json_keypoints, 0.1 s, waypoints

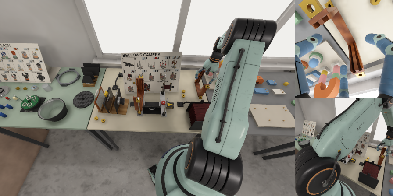R 390 -467 136, 0 -1 -100, 100 1 0, 92, tips 0 -54 146, 47 27 147, -47 27 147. Base. Camera 33 177 771, 50 -26 -83, -46 -89 0
{"arm": {"points": [389.4, -466.3, 255.9, 333.5, -467.4, 135.8, 445.8, -466.7, 136.0], "thumb": [0.0, -54.2, 146.4], "index": [46.9, 27.3, 146.8], "middle": [-46.7, 27.0, 146.9]}, "base": [0.0, 0.0, 0.000]}

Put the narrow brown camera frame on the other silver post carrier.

{"arm": {"points": [389.6, -467.2, 197.6, 333.9, -468.0, 77.4, 445.8, -466.8, 77.7], "thumb": [0.0, -54.4, 146.4], "index": [47.1, 27.6, 146.7], "middle": [-46.7, 27.7, 146.8]}, "base": [0.2, 0.1, 0.000]}
